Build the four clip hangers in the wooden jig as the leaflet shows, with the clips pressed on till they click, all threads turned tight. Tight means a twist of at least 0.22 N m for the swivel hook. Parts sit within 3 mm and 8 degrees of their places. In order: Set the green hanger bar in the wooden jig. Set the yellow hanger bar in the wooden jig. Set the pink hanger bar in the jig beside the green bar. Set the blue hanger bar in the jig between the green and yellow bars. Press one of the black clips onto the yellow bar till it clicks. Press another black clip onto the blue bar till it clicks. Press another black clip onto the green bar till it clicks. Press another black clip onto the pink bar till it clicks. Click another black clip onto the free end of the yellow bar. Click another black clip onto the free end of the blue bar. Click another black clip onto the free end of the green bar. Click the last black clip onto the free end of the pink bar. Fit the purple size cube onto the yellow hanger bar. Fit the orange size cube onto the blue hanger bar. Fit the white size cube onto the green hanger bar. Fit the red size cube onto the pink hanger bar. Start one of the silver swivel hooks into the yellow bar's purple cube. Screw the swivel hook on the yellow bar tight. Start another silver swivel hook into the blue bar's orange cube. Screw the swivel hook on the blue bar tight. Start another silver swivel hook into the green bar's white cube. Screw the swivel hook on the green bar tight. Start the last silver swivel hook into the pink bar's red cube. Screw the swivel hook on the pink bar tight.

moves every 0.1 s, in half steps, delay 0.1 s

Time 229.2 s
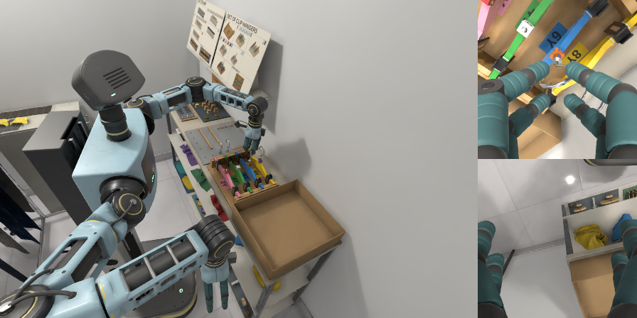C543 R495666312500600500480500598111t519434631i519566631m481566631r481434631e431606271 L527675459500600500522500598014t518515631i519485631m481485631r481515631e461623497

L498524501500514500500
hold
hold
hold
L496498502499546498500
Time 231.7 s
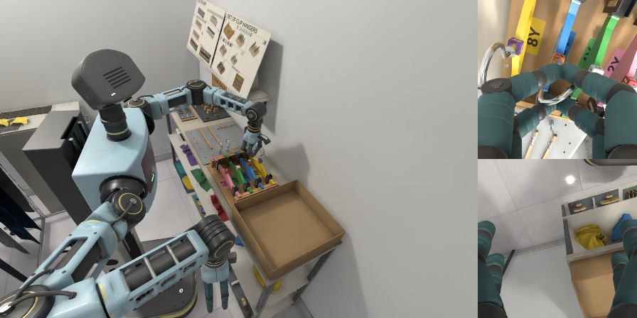C543 R495666312500600500480500598111t519434631i519566631m481566631r481434631e431606271 L527679459500600500423501436000t519508628i519497627m481494628r481505628e461626498

L498496501498620501500t500501501i500497501m500499500r500501500
L496484502500554500500t500502501i500496502m500498501r500503501
L496472502500476500500t500503501i500495502m500497501r500503501
L498462501500414500500t500503501m500497501r500503501
L498462501500382500500t500505501i500493502m500493502r500507502
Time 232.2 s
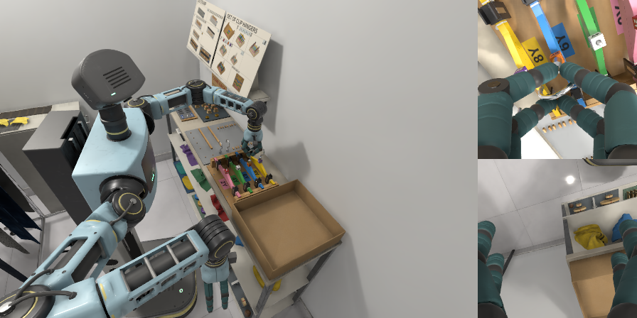C543 R495666312500600500480500598111t519434631i519566631m481566631r481434631e431606271 L527676459500600500401500485003t519511630i519492629m481491629r481509629e461625498

L498472501500368500500t500504501r500506502
L498486501500362500500e499486498
L498494501500362500500
L496498502500362500500
L496498502500362500500
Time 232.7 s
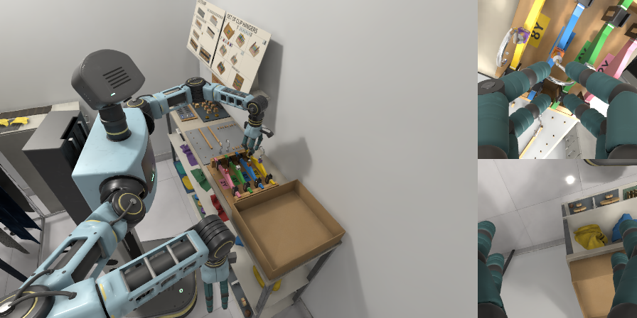C543 R495666312500600500480500598111t519434631i519566631m481566631r481434631e431606271 L527671459500600500452500412013t519515631i519486631m481485631r481514631e461622497

L498500501500362500500
L498500501500360500500
L498500501500360500500
L496498502502362499500
L496498502502362499500
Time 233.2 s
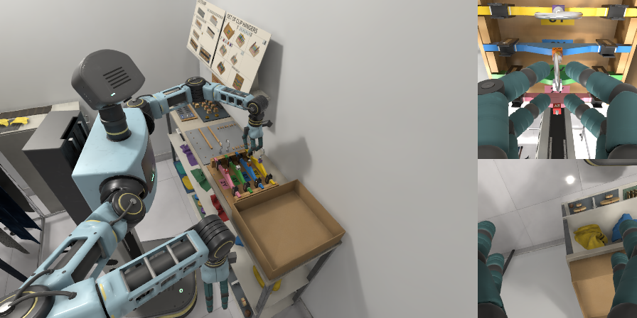C543 R495666312500600500480500598111t519434631i519566631m481566631r481434631e431606271 L527671459500600500564500423013t519515631i519486631m481485631r481515631e461622497

L498498501500362500500e501490497
L498500501499360498500
L498498501500362500500
L496500502500362500500
L498498501500362500500
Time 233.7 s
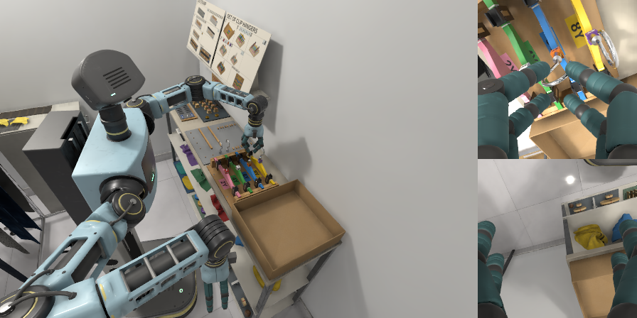C543 R495666312500600500480500598111t519434631i519566631m481566631r481434631e431606271 L527671459500600500600500510013t519515631i519486631m481485631r481515631e461621497

L498500501500360500500
L498498501500360500500
L498498501500362500500
L498500501500362500500
L498504501500364500500e501492497
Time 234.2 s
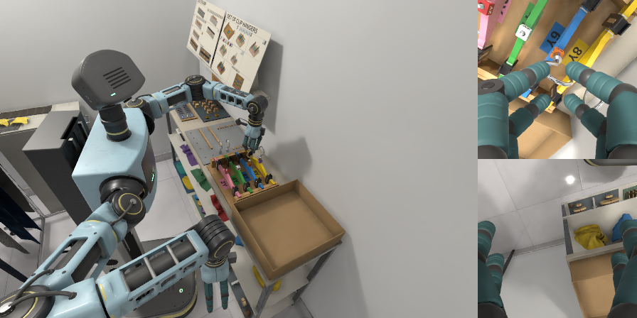C543 R495666312500600500480500598111t519434631i519566631m481566631r481434631e431606271 L527671459500600500538500593013t519515631i519486631m481485631r481515631e461620497

L496514502500382500500
L496526502500408500500
L496536502
L498538501499488498500
L498526501499506498500
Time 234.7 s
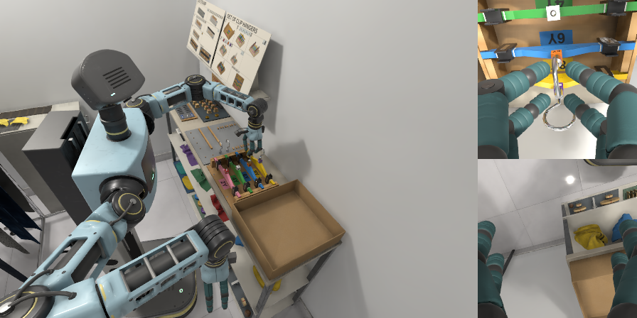C543 R495666312500600500480500598111t519434631i519566631m481566631r481434631e431606270 L527676459500600500458500591013t519515631i519486631m481485631r481515631e461621497

hold
hold
hold
L496500502500546500500
L496500502500590500500
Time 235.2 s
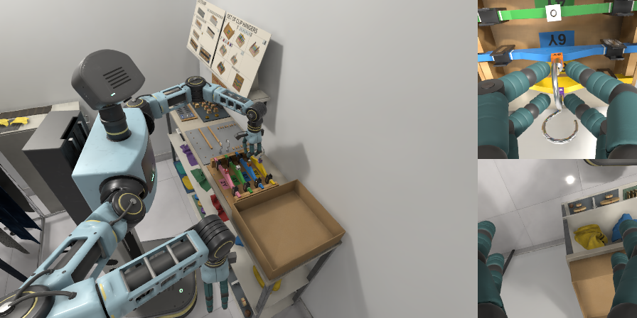C543 R495666312500600500480500598111t519434631i519566631m481566631r481434631e431606271 L527679459500600500461500592013t519515631i519486631m481485631r481515631e461622498

L498500501500620500500
L498500501500626500500
L498500501500628500500i500501500
L498500501500628500500
L498500501500630500500
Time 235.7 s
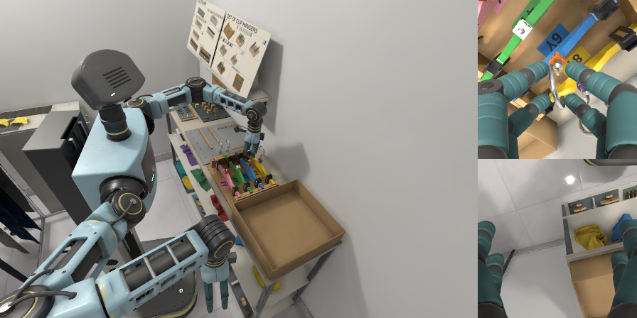C543 R495666312500600500480500598111t519434631i519566631m481566631r481434631e431606271 L527679459500600500550500586015t519515631i519484631m481485631r481516631e461624498

L498500501500630500500
L496500502500628500500i500502500e503496497
Re504500500 L496498502500628500500r500498500
L496498502499628498500
L498498501499630498500i500503499
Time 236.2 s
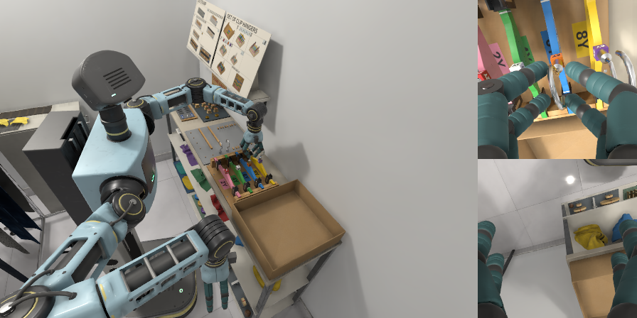C543 R495666312500600500480500598111t519434631i519566631m481566631r481434631e431607271 L527679459499600500599501514015t519515631i519484632m481485631r481516631e461623497

L498500501499630498500
L498500501500628500500r500497499
L498498501500628500500
L498498501500628500500i500503499
L496498502500630500500r500497499
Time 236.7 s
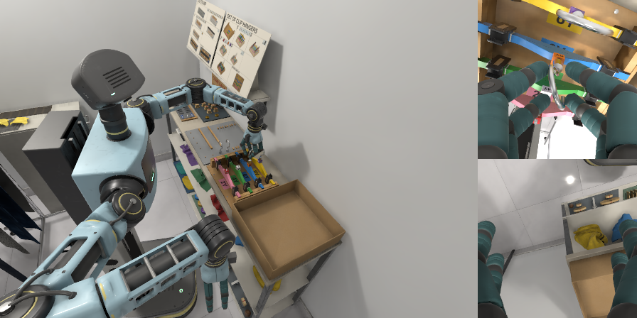C543 R495666312500600500480500598111t519434631i519566631m481566631r481434631e431606271 L527679459500600500565500424014t519515631i519484631m481485631r481516632e461624497

L496498502499630498500
L496498502499628498500
L498500501499628498500
L498500501500628500500
L498500501500628500500
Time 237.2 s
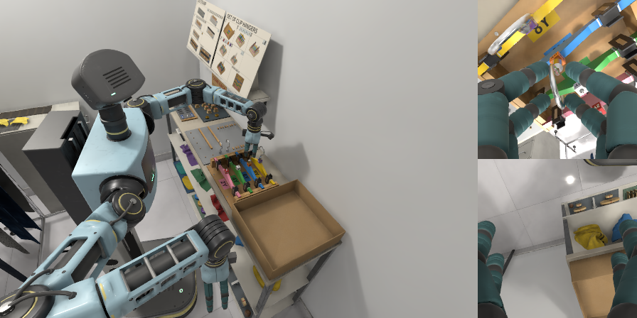C543 R495666312500600500480500598111t519434631i519566631m481566631r481434631e431606271 L527679459500600500471500404014t519515631i519485631m481485631r481516631e461625498

L498498501500628500500
L498498501500630500500
L498498501500630500500e503494497
L496496502500620500500r500497498
L496484502500566500500
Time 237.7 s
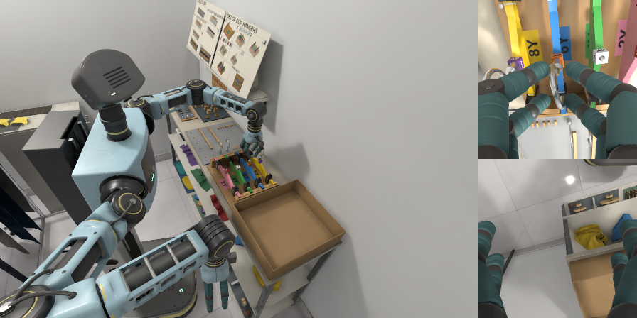C543 R495666312500600500480500598111t519434631i519566631m481566631r481434631e431606271 L527679459500600500401500483014t519515631i519485631m481485631r481515631e461625498

L496472502500502500500
L498462501500440500500r500498499
L498462501500400500500i500501499r500499500
L498472501500378500500i500499500r500501501
L498486501500372500500r500502501
